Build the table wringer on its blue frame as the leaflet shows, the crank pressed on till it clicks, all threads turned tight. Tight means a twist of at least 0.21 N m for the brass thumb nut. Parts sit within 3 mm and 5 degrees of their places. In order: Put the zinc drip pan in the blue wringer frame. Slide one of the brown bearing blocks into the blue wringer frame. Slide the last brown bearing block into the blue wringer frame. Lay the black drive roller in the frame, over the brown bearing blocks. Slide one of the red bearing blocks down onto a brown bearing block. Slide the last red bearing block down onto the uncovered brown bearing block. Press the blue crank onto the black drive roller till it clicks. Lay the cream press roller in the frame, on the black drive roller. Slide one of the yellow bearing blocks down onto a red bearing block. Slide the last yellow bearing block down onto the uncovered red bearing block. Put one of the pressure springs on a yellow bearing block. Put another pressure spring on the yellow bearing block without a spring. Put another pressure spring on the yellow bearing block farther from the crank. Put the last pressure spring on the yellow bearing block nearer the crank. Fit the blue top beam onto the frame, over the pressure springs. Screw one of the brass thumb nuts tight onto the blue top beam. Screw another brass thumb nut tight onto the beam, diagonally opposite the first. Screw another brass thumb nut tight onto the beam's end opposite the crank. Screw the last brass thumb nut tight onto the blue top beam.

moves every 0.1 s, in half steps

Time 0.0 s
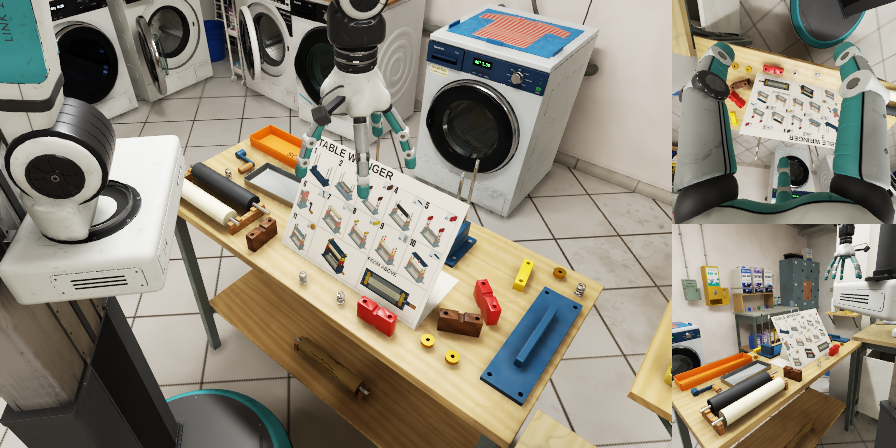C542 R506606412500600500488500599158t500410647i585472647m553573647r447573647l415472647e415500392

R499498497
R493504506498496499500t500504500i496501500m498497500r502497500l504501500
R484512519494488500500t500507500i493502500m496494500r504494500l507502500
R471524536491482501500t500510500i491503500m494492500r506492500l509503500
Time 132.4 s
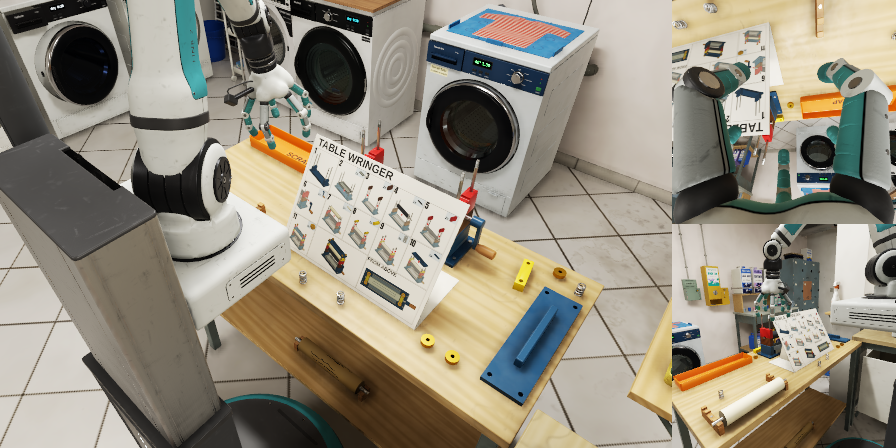C542 R464645502518598504529491595123t500430647i566479647m541556647r459556647l434478647e446518420

R384550527500508504500
R387560525501512506500
R393570522500516509500
R396576520502520513500
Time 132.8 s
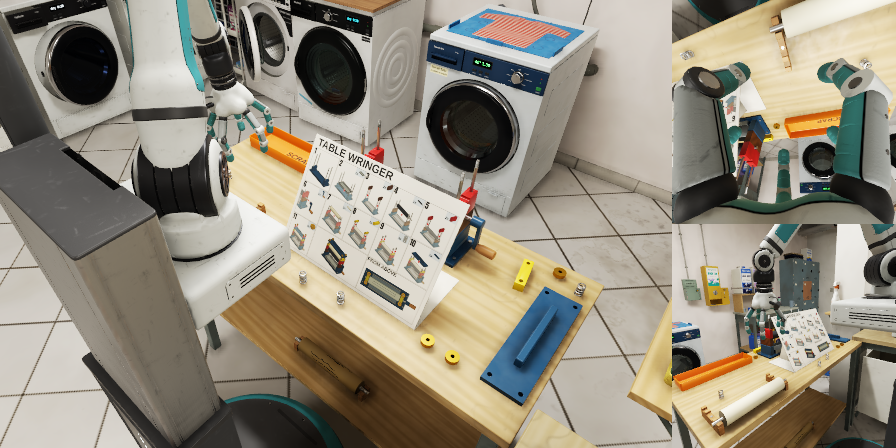C542 R442657507515599503536492593123t500430647i566479647m541556647r459556647l434478647e439523433

R400580519502524513500
R403582517502526513500
R403584517500526513500
R408582517500524513500
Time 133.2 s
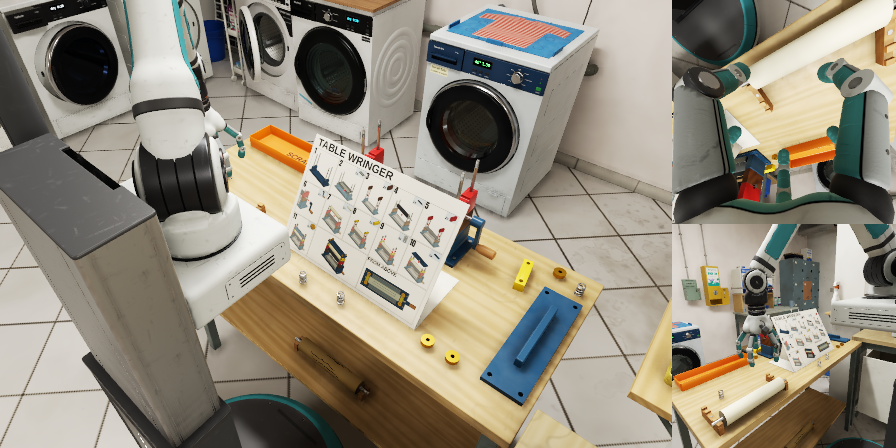C542 R420675511508600501553495585123t500430647i566479647m541556647r459556647l434478647e430533448

R420572515502522513500
R435558512501518511500
R453542508499512507500
R470528506500508504500
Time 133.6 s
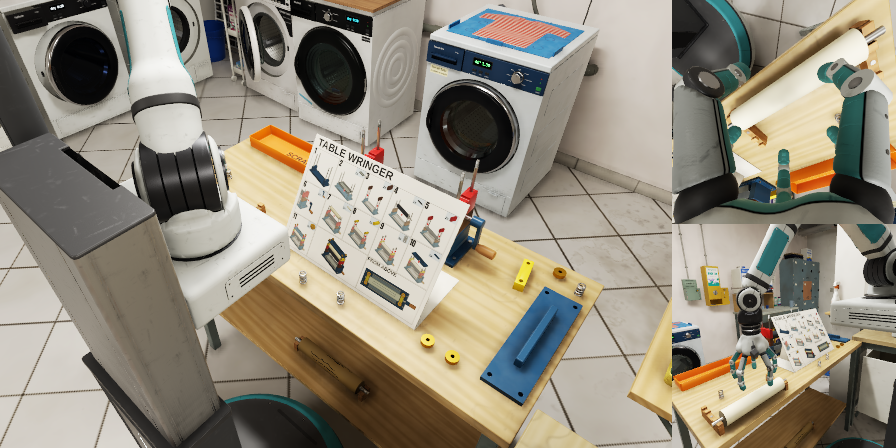C542 R403689514501600500564500576123t500430647i566479647m541556647r459556647l434478647e422543457

R486512503502506504500
R497502499
hold
hold
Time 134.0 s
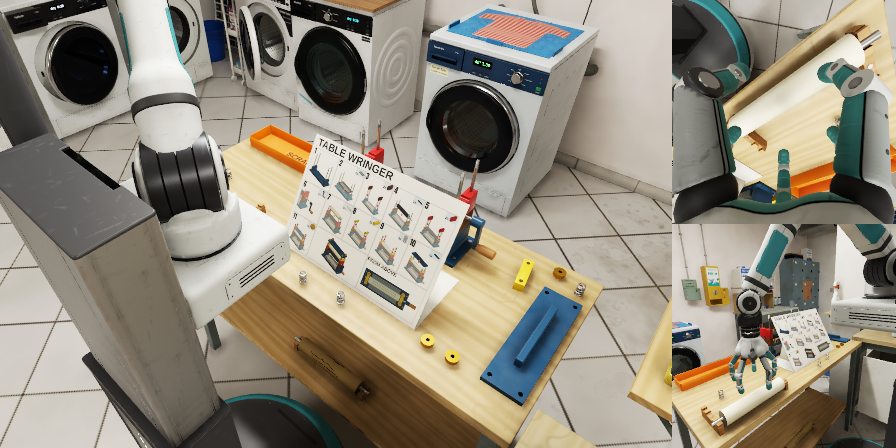C542 R402690515500600500566500575123t500430647i566479647m541556647r459556647l434478647e421544458

hold
hold
hold
R504498498
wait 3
Rt500525500i505498500m493491500r507491500l494498500
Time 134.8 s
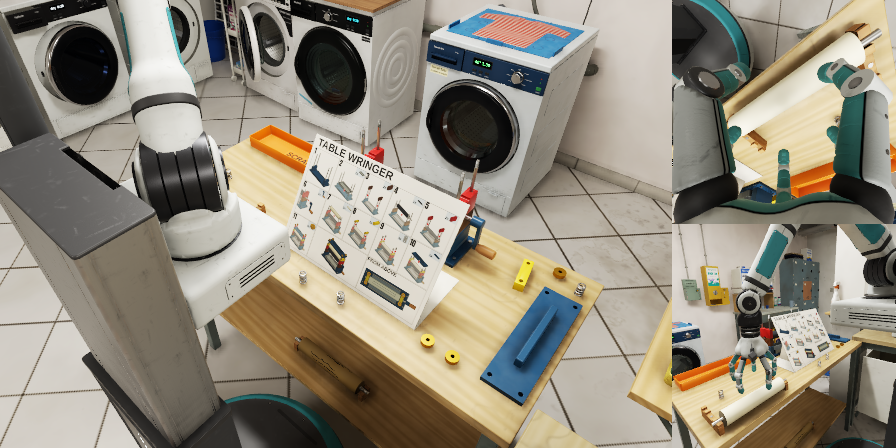C542 R403690515500600500566500575123t500430647i566479647m541556647r459556647l434478647e422544458

Ri515495497l485495497
Rt500523500i515495497m494492500l485495497
Rt500513500i515495496l485496496
Rt500507500i514495495l485496495
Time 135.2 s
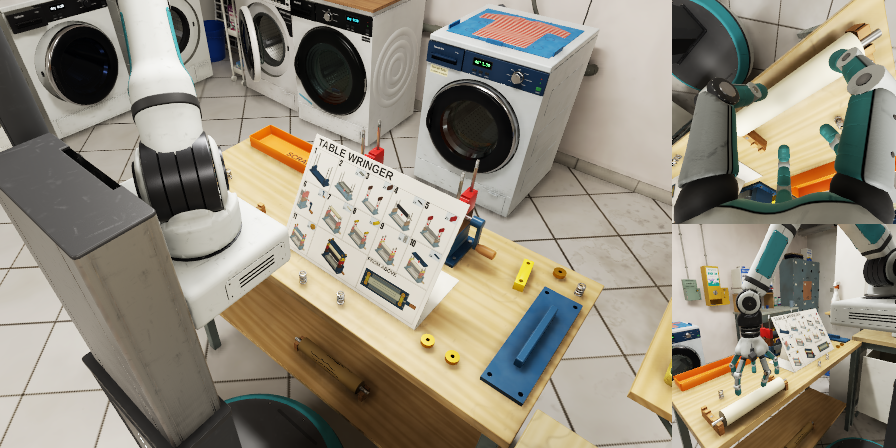C542 R403690515500600500566500575090t500458647i581474645m534547647r466547647l419473645e422544458

Rt500504499i514495494l486496494
Rt500501499i514495493l486495493
Ri512496493l488496493
Ri509497495l491497495
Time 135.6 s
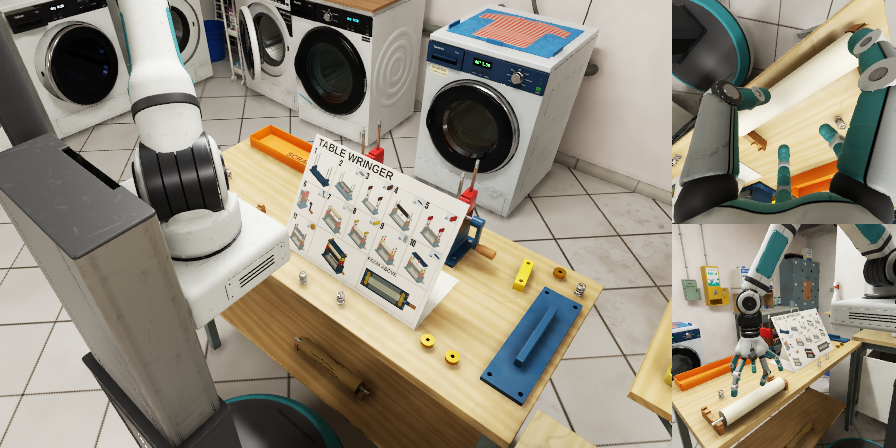C542 R403690515500600500566500575087t500461647i596469638m534547647r466547647l404469638e422544458

Ri507498496l493498496
Rl495498498
Ri504499498l496498498
R501502497i504499498l496498498
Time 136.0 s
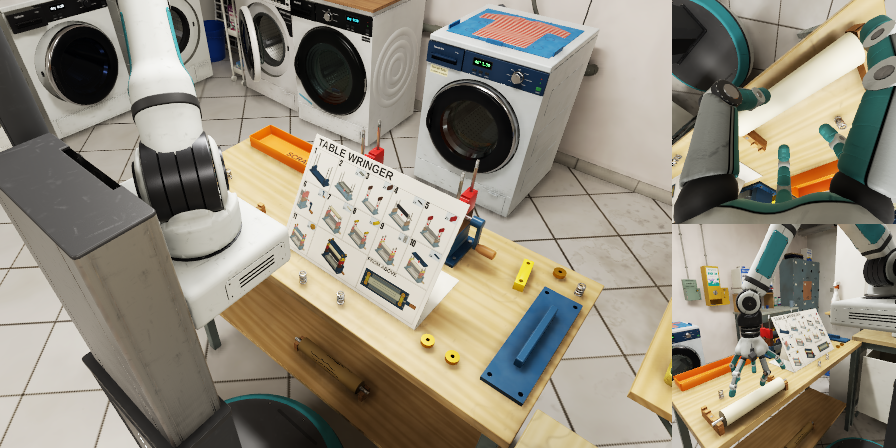C542 R403690515500600500566500575087t500461646i604466634m534547647r466547647l394465633e422544458

R500514496i504499498l495499497
R501530497i504498498l495499497
R499544498i504498497l496499497
R499554498i504499497
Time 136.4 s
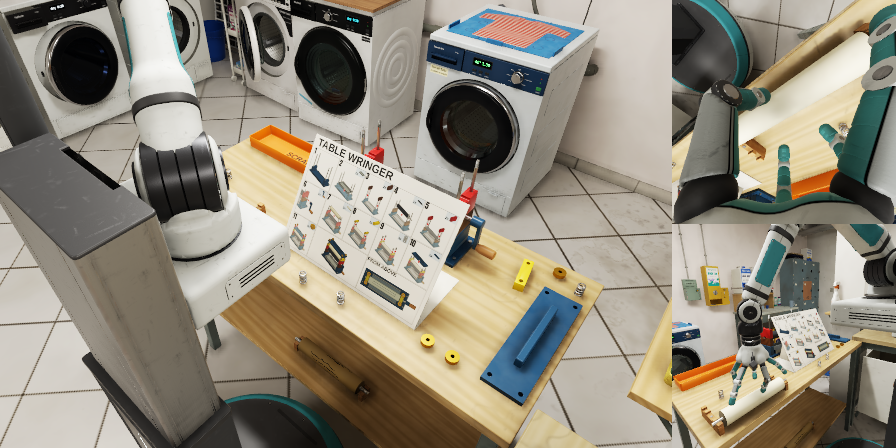C542 R402698515500600500566500575087t500461646i610464631m534547647r466547647l389464630e421548461

R501556497
R501550497
R501540497
R500530496
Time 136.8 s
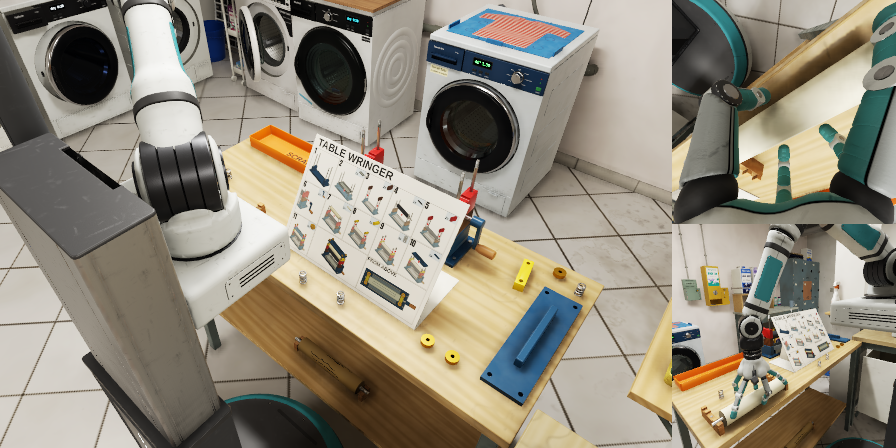C542 R403708514500600500566500575087t500461646i611464630m534547647r466547647l388464629e419556466

R501514497
hold
R501498497
hold
Rt500511501m493491500r507491500
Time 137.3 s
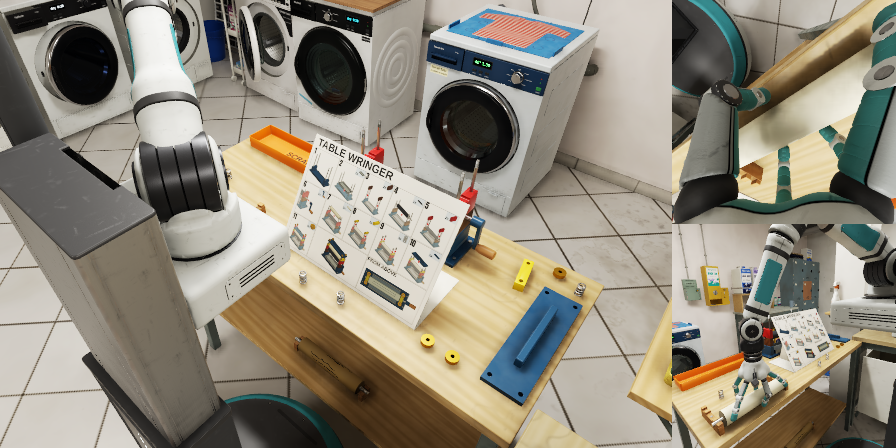C542 R403710515500600500566500575087t500461646i611464630m534547647r466547647l388464629e419558467

Rt500512500m495494502r505494502
Rm495494502r505494502
Rm495493502r505494502
Rt500502500m494492500r506492500
